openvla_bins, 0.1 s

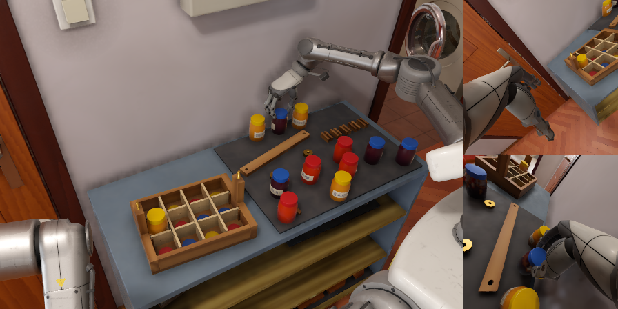R 171 -148 1420, -1 74 67, -94 23 -26, 43, tips 14 21 135, 25 79 136, 7 80 136, -11 44 71. L -326 208 770, -2 74 68, 35 64 -69, 104, tips 9 10 133, 25 -112 135, 7 -113 135, -11 -113 131. Base. Camera 944, 2 -74 -68

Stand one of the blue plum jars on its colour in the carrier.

127 127 117 129 124 125 63 129 141 125 128 122 126 128 122 126 128 128 126 128 128 128 128 128 128 255 128 128 128 128 128 128 128 128 128 128 128 128 128 128 128
